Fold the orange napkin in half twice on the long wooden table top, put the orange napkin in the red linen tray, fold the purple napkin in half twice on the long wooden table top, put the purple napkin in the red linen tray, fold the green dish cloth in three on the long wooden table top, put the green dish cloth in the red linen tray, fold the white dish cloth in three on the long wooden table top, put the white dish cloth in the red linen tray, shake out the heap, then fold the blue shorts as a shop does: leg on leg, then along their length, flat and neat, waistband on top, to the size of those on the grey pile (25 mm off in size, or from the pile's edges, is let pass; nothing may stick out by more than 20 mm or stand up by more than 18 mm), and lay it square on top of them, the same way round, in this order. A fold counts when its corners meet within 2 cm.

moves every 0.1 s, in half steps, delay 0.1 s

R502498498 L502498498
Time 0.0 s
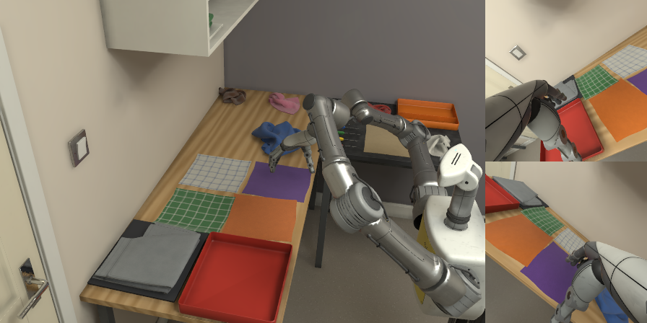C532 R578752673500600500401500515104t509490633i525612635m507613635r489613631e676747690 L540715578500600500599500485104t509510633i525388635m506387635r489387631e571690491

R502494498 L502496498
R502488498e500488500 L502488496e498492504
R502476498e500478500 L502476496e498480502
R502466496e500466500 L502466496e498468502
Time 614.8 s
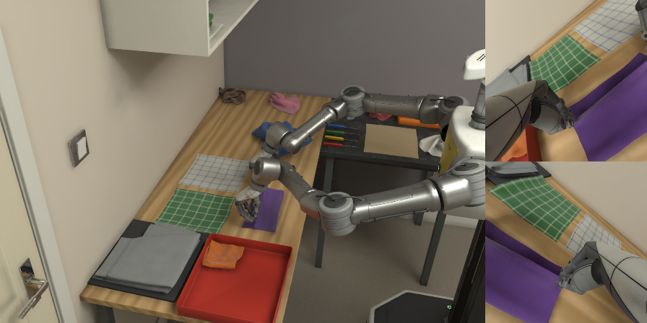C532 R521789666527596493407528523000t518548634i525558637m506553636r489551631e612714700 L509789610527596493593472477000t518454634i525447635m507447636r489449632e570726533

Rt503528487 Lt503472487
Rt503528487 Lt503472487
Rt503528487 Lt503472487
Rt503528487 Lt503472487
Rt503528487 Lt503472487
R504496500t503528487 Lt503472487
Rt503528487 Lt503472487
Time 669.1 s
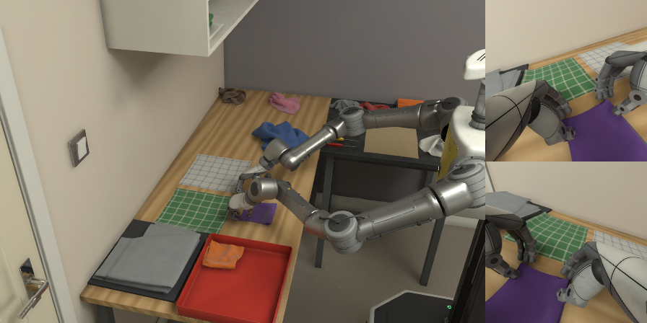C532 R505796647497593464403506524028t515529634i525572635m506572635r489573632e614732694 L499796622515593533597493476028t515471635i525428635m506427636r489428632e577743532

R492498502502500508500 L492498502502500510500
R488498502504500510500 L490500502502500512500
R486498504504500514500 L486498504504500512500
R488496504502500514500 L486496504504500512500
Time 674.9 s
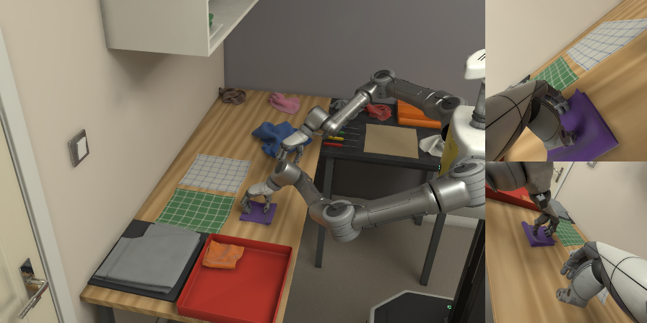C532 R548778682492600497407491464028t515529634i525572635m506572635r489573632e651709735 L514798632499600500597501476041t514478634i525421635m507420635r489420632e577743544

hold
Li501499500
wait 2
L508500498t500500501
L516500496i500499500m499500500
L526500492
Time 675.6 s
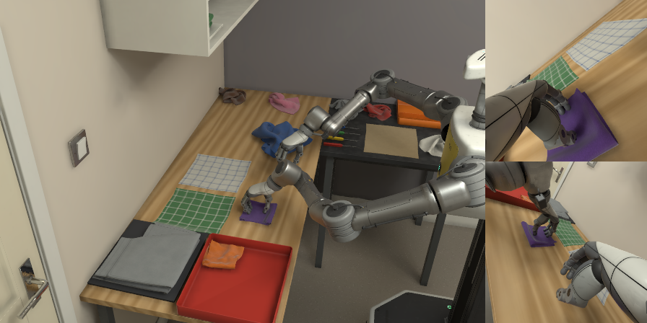C532 R548778682492600497407491465028t515529634i525572635m506572635r489573632e651709735 L515798632498600500597502475041t514477634i525420635m507420635r489420632e577743543

L534500488t500501500e500504484
R502496496 L540502488t500502500
L544502488i499501500
L546500486t500503500
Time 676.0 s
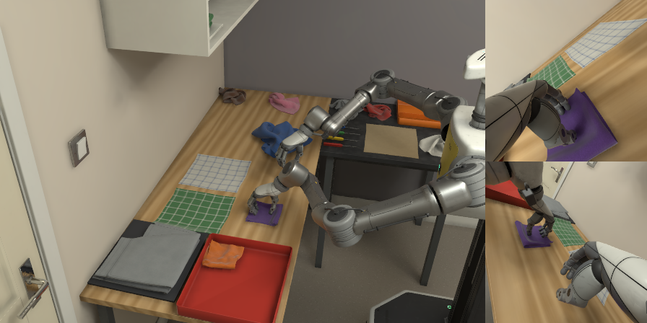C532 R548778682492600497407491465028t515529634i525572635m506572635r489573632e651709735 L523798631498600500597502475041t514477634i525419635m506420635r489420632e577745539

L546500486
L546502488m501500500
L544502488t500502500
L544502486e504508484
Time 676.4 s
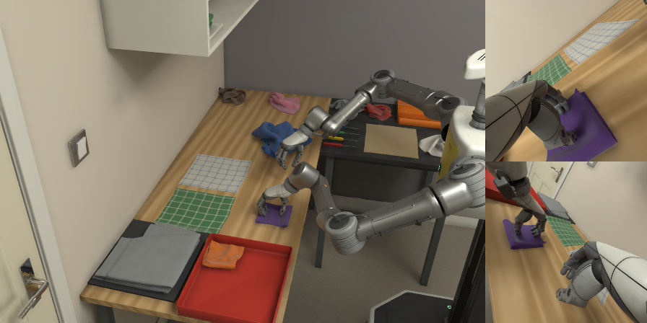C532 R548778682492600497407491465028t515529634i525572635m506572635r489573632e651709735 L532798628498600501597502475042t514478634i524420635m507420635r489420632e579748534

L546502486e504506484
L546500486t500503500i501501500e504508486
L546500488
L542502488
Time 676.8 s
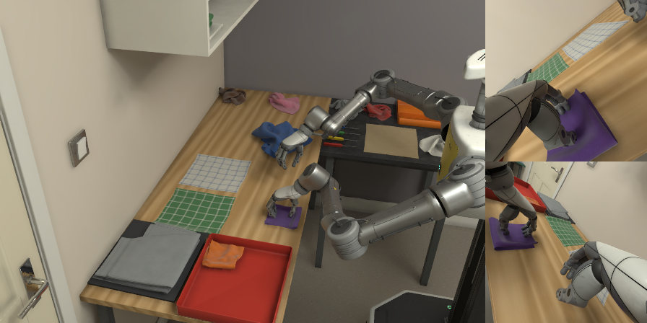C532 R548778682492600497407491464028t515529634i525572635m506572635r489573632e651709735 L541798626498600501597502475043t514479634i525420635m507420635r489420632e580749530

L536502488t500501501m499500500
L528500490
L522502492
L514502496t500501500i499501500
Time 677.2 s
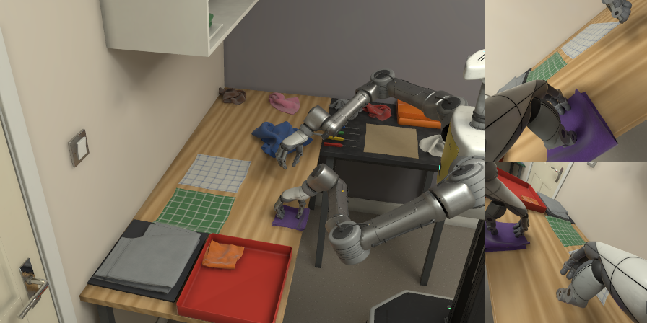C532 R548778682492600497407491465028t515529634i525572635m506572635r489573632e651709735 L546798624498600500597502475042t514478634i525421635m506420635r489420632e581751528

hold
Li499500500
Lm501500500
hold
L504502496
L506502496
L508502496i501500500
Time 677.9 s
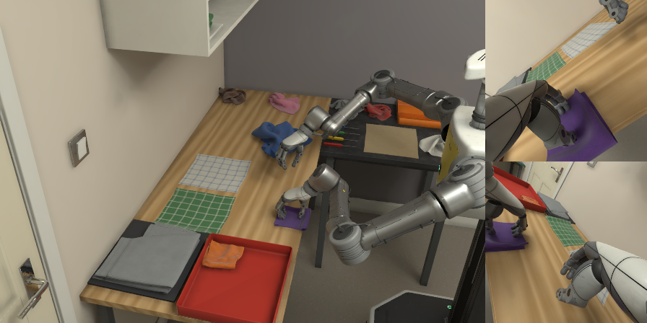C532 R548778682492600497407491465028t515529634i525572635m506572635r489573632e651709735 L547798624499600500597501475042t514478634i524420635m507420635r489420632e581752528

L508502496
L508502496
L508502496
Lm499500500
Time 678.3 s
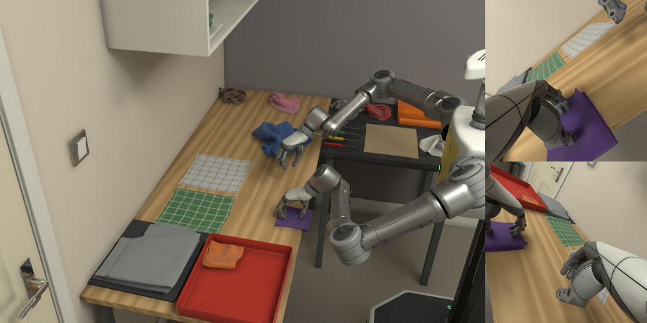C532 R548778682492600497407491465028t515529634i525572635m506572635r489573632e651709735 L549798624499600500597501476042t514478634i525420635m507420635r489420632e581752528

hold
hold
L502490496500500502500t499505500i499497500m500496500r500496500
L504476496502500506500t499507500i499494500m500494500r500495500
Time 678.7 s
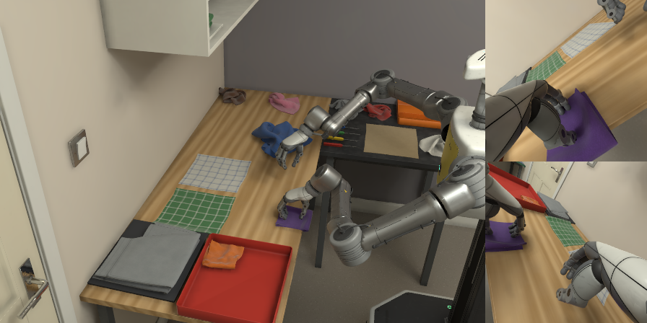C532 R548778682492600497407491465028t515529634i525572635m506572635r489573632e651709735 L549798624498600500597502476044t514480634i525420635m506419635r489419632e581752528

L504462498502500508500m500495500e492486498
L508458496502500512500t500501500i500498500m500498500e492484498
R502498498 L516462496504500518500e498494494
L522470492506500524500m500501500e504506490
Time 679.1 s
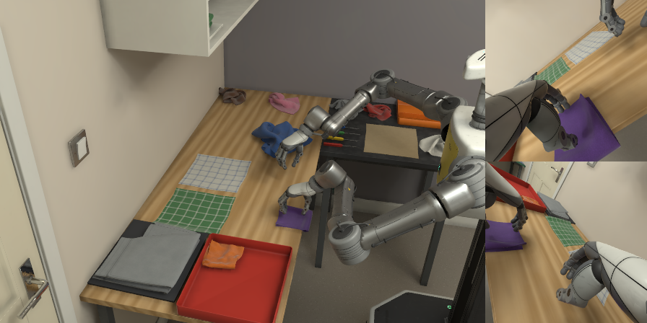C532 R548778682492600497407491465028t515529634i525572635m506572635r489573632e651709735 L550790624489599503596512476053t513484634i524415635m506415635r489415632e580750527

L532480490506500526500e508514490
L540484488506500528500e512520490
L544488488508500528500e516522492
L544492488508500530500e516522494
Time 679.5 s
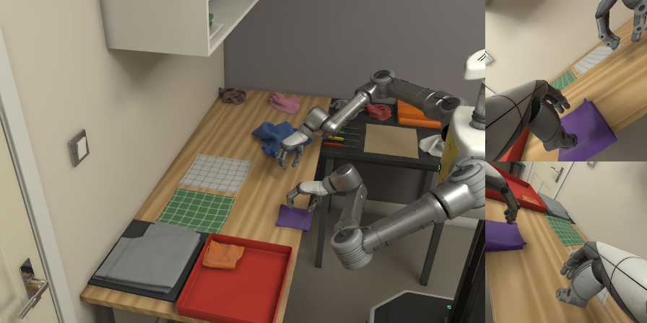C532 R548778682492600497407491464028t515529634i525572635m506572635r489573632e651709735 L557786622469595508592532477052t513483634i525415635m506415635r489415632e583754524

L538500490506500528500
L534506492506500528500
L530510492506500528500
L528516490506500530500
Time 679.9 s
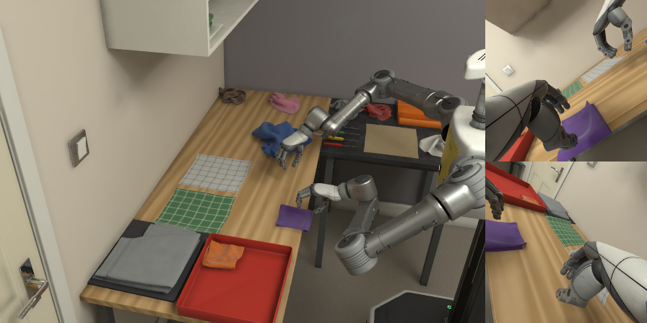C532 R548778682492600497407491465028t515529634i525572635m506572635r489573632e651709735 L563786620450586512583552479052t513483634i525415635m506416635r489415632e586759524

L526522492508500530500e516522502
L524526492508500528500
L520526494506500528500
L516528494506500528500
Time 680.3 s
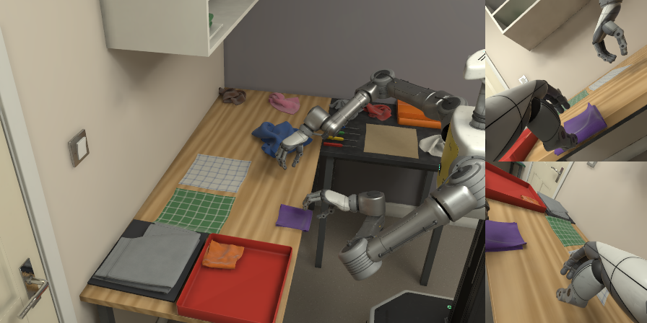C532 R548778682492600497407491465028t515529634i525572635m506572635r489573632e651709735 L567790619433572517570569482052t513483634i525415635m506416635r489415632e590764524

L510530496508500528500e526532502
L504532498508500528500e532538500
L500538498506500528500
L496538498506500530500
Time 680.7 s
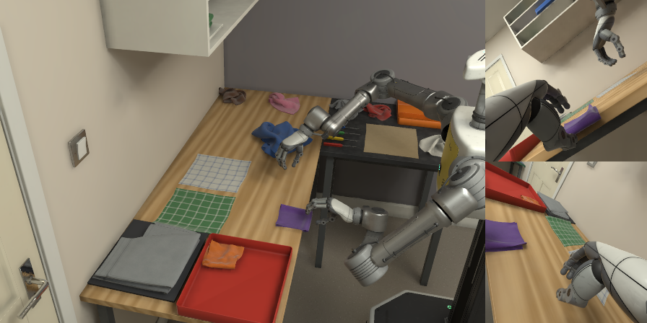C532 R548778682492600497407491465028t515529634i525572635m506572635r489573632e651709735 L568797619419556520554583486052t513483634i525415635m506416635r489415632e596771525

L492528500506502526500e522522510
L488520502506502522500e524524506
L482510502506500516500e516514508
L478504504504500512500
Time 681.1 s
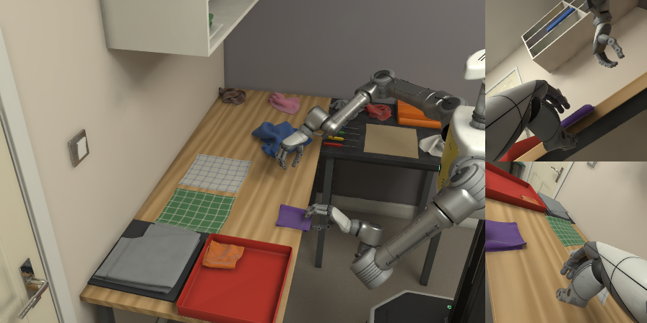C532 R548778682492600497407491465028t515529634i525572635m506572635r489573632e651709735 L565801620411540522539592490052t513483634i525415635m506416635r489415632e600775526

L484500502
L496500498500500502500
hold
hold
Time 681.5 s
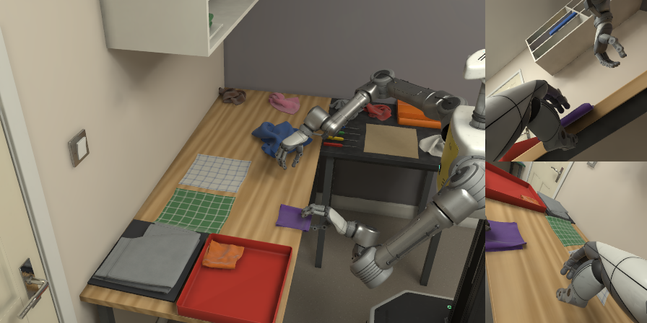C532 R548778682492600497407491465028t515529634i525572635m506572635r489573632e651709735 L562801620410537522536593491052t513483634i525415635m506416635r489415632e600775527

hold
hold
L500500498
L498500498
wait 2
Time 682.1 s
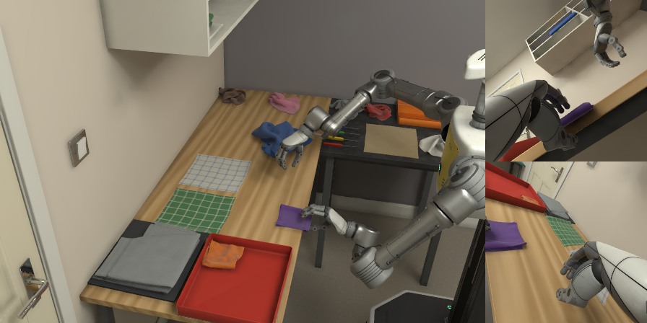C532 R548778682492600497407491465028t515529634i525572635m506572635r489573632e651709735 L562802620410537522536593491052t513483634i525415635m506416635r489415632e600775527

hold
L502496498t501496500i500503500m500503500r500504500
Lt501495500i500505500m500505500r500505500
L502494496t501495500i500505500r500505500
L502494496t501496500i500505500m500505500r500506500
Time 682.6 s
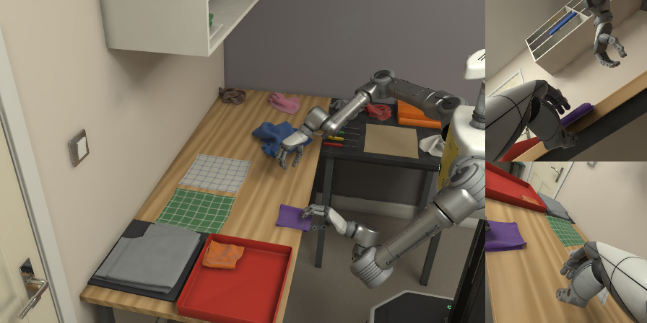C532 R548778682492600497407491465028t515529634i525572635m506572635r489573632e651709735 L562801620410538522536593491043t514479634i525420635m506420635r489420632e600775527

L502494498t501496500i500505500m500505500r500506500
Lt501496500i500505500m500505500r500506500
L502496498t501496500i500505500m500505500r500506500
Lt501496500i500505500m500505500r500506500
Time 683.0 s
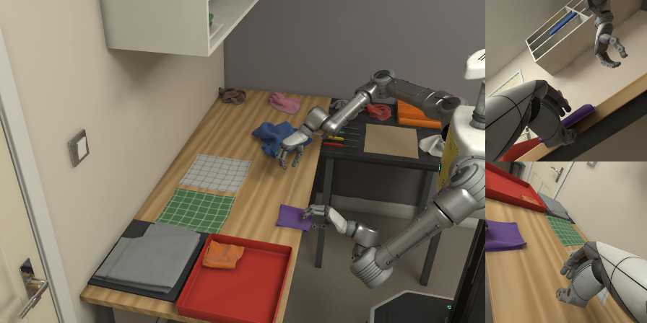C532 R548778682492600497407491465028t515529634i525572635m506572635r489573632e651709735 L562800620410538522536593491032t514474634i525426635m506426635r489427632e600775527

Lt501496500i500505500m500505500r500506500
Lt501496500i500505500m500505500r500506500
Lt501496500i500505500m500505500r500506500
Lt501496500i500505500m500505500r500506500
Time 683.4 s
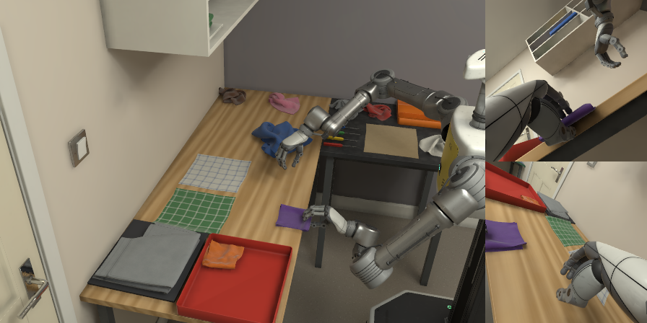C532 R548778682492600497407491465028t515529634i525572635m506572635r489573632e651709735 L562800620410537522536593491021t515470634i525432635m506432635r489435632e600775527

Lt501496500i500505500m500505500r500506500
Lt501496500i500505500m500505500r500506500
Lt501496500i500505500m500505500r500506500
Lt501496500i500506500m500505500r500506499
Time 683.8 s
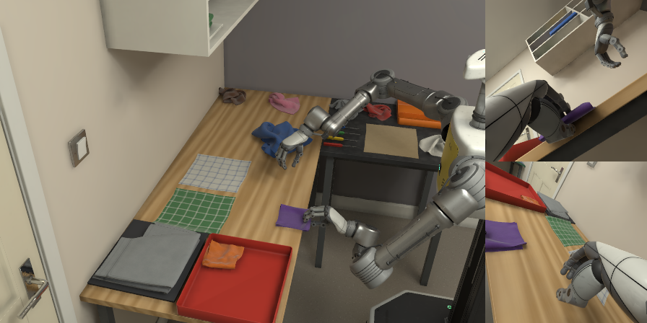C532 R548778682492600497407491465028t515529634i525572635m506572635r489573632e651709735 L562800620410537522536593491010t516465634i525438636m506439635r489442632e600775527

Lt501496500i500506500m500505500r500506499
Lt501495500i500506500m500505500
Lt501495500i500506499m500505500
Lt501495500i500506499m500505500
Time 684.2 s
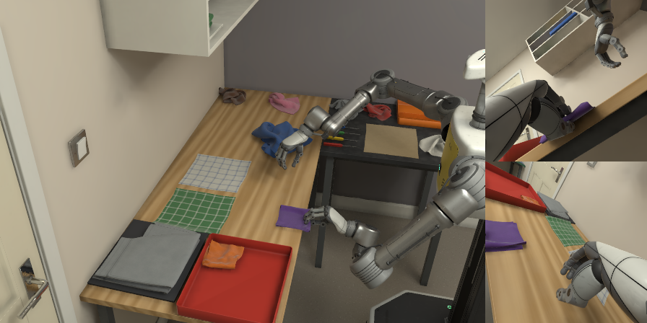C532 R548778682492600497407491465028t515529634i525572635m506572635r489573632e651709735 L562800620410537522536593491002t516462635i525444636m506444636r489448631e600775527

Lt501493499m500505499
Lt501491497i499506498m500503498
Lt503479493i497511496m500507496
Lt504469488i495516493m500510495
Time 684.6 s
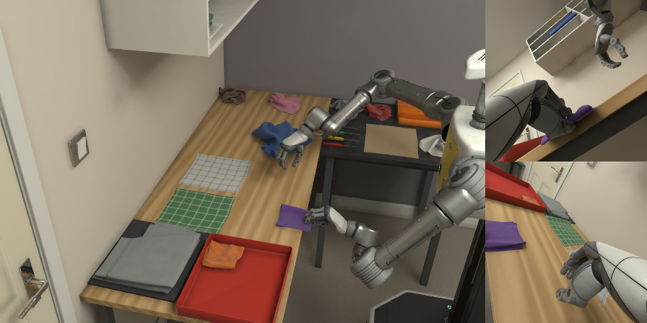C532 R548778682492600497407491465028t515529634i525572635m506572635r489573632e651709735 L562800620410537522536593491000t516462635i526446636m506445636r489448631e600775527

Lt504467486i495518492m499511495
Lt504467486i494517492
Lt504467486m498511494
Lt504467486
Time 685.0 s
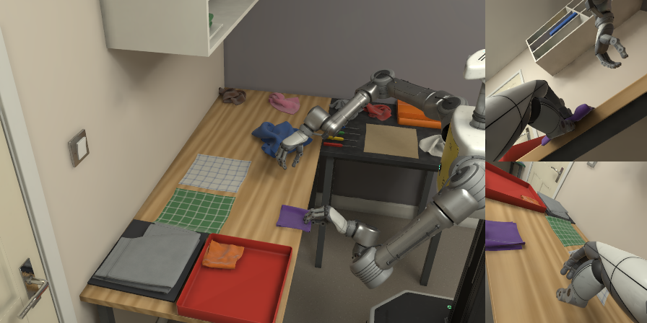C532 R548778682492600497407491465028t515529634i525572635m506572635r489573632e651709735 L562800620410537523536593491000t517461635i524447635m506445636r489448631e600775527

L500500498500500498500t504467486i497518492
L500494498498500494500t504468486
L498488498498500490500t504468486
L494482500498500486500t504468486
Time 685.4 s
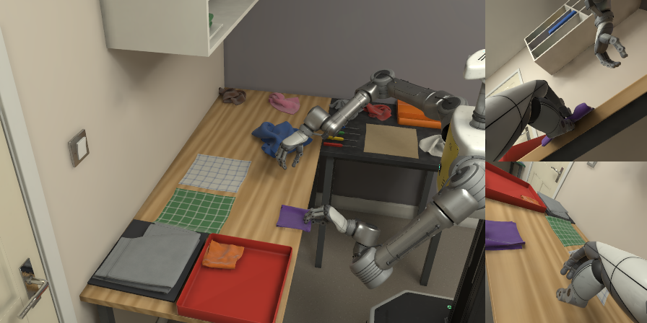C532 R548778682492600497407491465028t515529634i525572635m506572635r489573632e651709735 L562799620412541522540591490000t517460635i524446636m505445636r489448631e599774526

L492476500496500482500t504468486
L488472502494500478500t504468486
L484468502494502476500t504468486e478476488
L480466502494502476500t504468486e474472488
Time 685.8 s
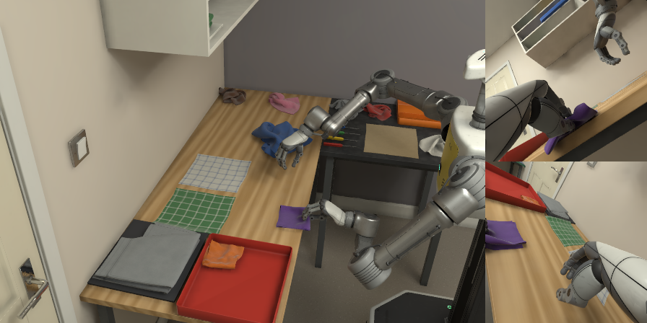C532 R548778682492600497407491465028t515529634i525572635m506572635r489573632e651709735 L560795621419555520553583486000t517460635i524446636m505446636r489448631e596771523

L478466502494504476500t504468486e474470488
L476466504494504476500t504468486e476470490
L474466504494502476500t504468486e476470494
L474464504494502476500t504468486e474468496
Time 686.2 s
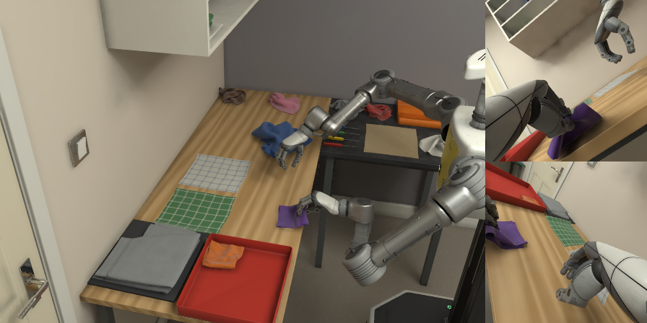C532 R548778682492600497407491465028t515529634i525572635m506572635r489573632e651709735 L555789622431570519567571481000t517460635i524445636m505446636r489448631e591764521

L474464504494504476500t504468486
L472462502494504476500t504468486
L474462500494504476500t504468486
L474462500492506476500t504468486
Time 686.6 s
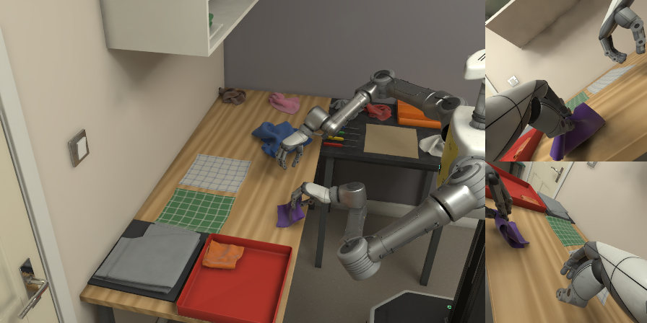C532 R548778682492600497407491465028t515529634i525572635m506572635r489573632e651709735 L549782623445582517578557475000t517460635i524445636m505446636r489448631e586757520

L474462502492508476500t504468486
L474460502492510478500t504468486e470446496
L474460500492510478500t504468486e470442496
L474460500492510478500t504468486e472444498
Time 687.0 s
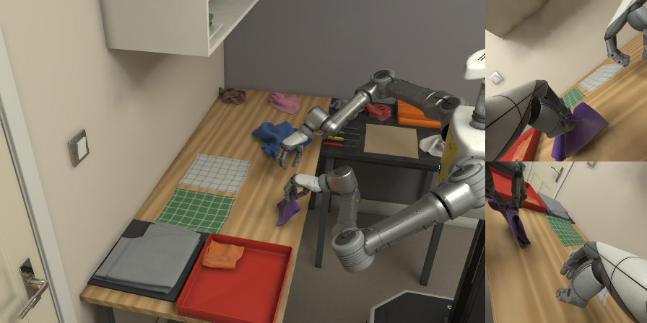C532 R548778682492600497407491465028t515529634i525572635m506572635r489573632e651709735 L544775623461591514585541467000t517460635i524445636m505446636r489448631e580747519

L476460500492508478500t504468486e474446500
L474460500492508478500t504468486
L474462500492510478500t504468486
L474462496492514480500t504468486
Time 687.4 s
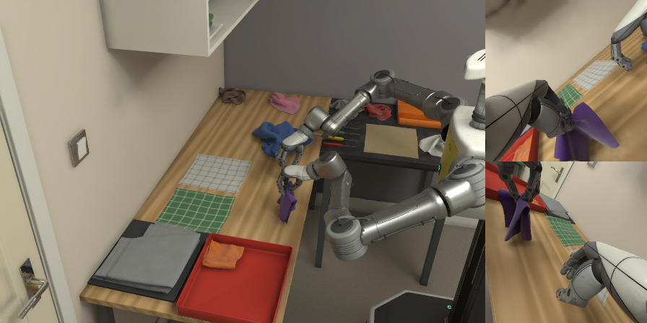C532 R548778682492600497407491465028t515529634i525572635m506572635r489573632e651709735 L539768624478597510588525458000t517460635i524445636m505446636r489448631e575735519

L474462492492516484500t504468486
L474462484492520486500t504468486
L474464478492520488500t504468486
L476466474494518490500t504468486
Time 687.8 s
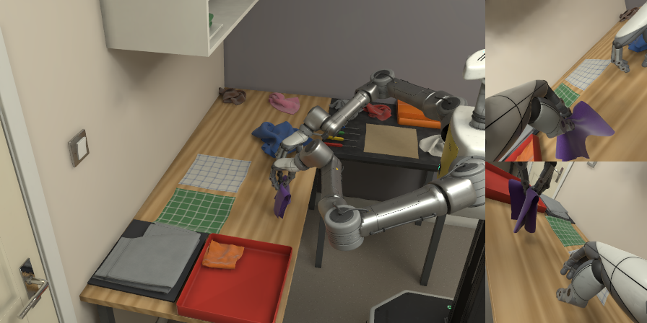C532 R548778682492600497407491465028t515529634i525572635m506572635r489573632e651709735 L533760621489599506583512446000t517460635i524445636m505446636r489448631e572724516

L480472476496516490500t504468486
L484478478496514492500t504468486
L488484484496510496500t504468486
L494490492498504498500t504468486
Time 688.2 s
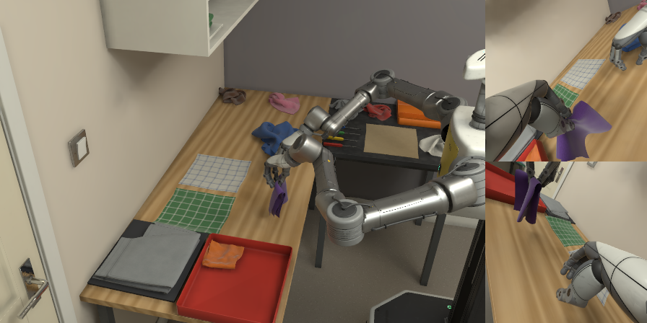C532 R548778682492600497407491465028t515529634i525572635m506572635r489573632e651709735 L530756617495600503578506437000t517460635i524445636m505446636r489448631e571718512

L500496496t504468486
Lt504468486
Lt504468486
Lt504468486
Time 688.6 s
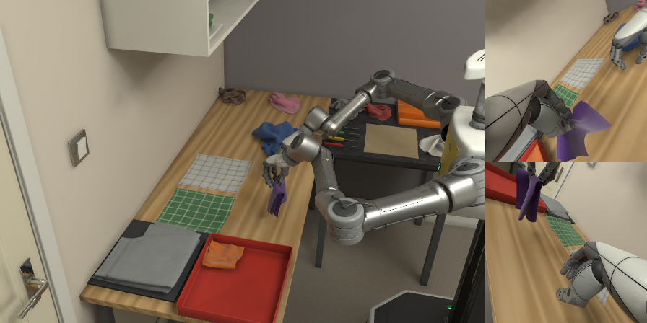C532 R548778682492600497407491465028t515529634i525572635m506572635r489573632e651709735 L529756617496600503577505437000t517460635i524445636m505446636r489448631e571717512

Lt504468486
Lt504468486
Lt504468486
Lt504468486
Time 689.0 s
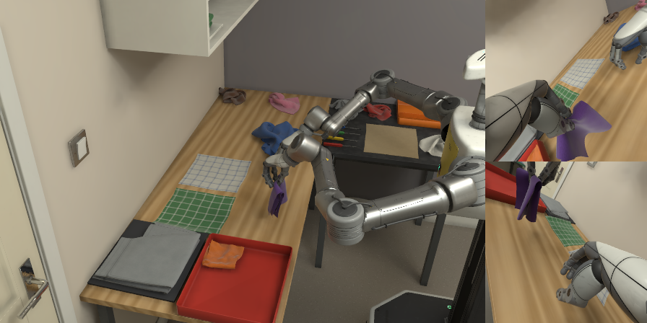C532 R548778682492600497407491465028t515529634i525572635m506572635r489573632e651709735 L530756617496600503578505437000t517460635i524445636m505446636r489448631e571717512

Lt504468486
Lt504468486
Lt504468486
Lt504468486
Lt504468486
Lt504468486 B502501500
Lt504468486 B510507500
Lt504468486 B521516500
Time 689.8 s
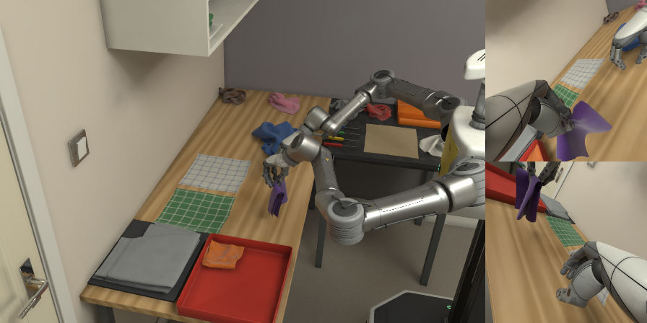C532 R547778682491600497407491464028t515529634i525572635m506572635r489573632e649709734 L529755617495600503578505437000t517460635i524445636m505446636r489448631e570718512

Lt504468486 B532524499
Lt504468486 B539529499
Lt504468486 B542531499
Lt504468486 B540529500
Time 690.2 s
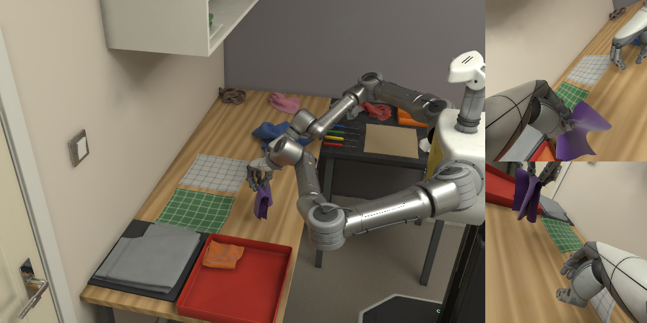C532 R528778674492600497407491465028t515529634i525572635m506572635r489573632e631709727 L509756609496600503577505437000t517460635i524445636m505446636r489448631e552718505

Lt504468486 B533524500
Lt504468486 B522517500
Lt504468486 B510508500
Lt504468486
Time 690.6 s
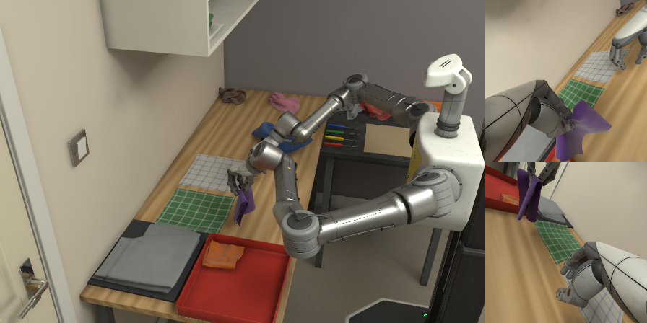C532 R517778669492600497407492465028t515529634i525572635m506572635r489573632e621709723 L498756604496600503577505437000t517460635i524445636m505446636r489448631e540717500

L508494504t504468486
Lt504468486
Lt504468486
Lt504468486
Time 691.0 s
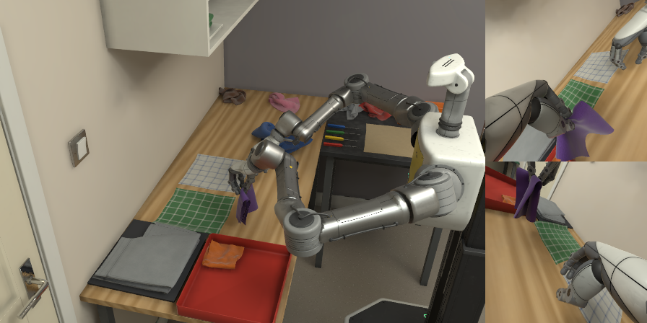C532 R518778670492600497407491465028t515529634i525572635m506572635r489573632e620709723 L499756605496600503577505437000t517460635i524445636m505446636r489448631e540717500

Lt504468486
Lt504468486
Lt504468486
Lt504468486
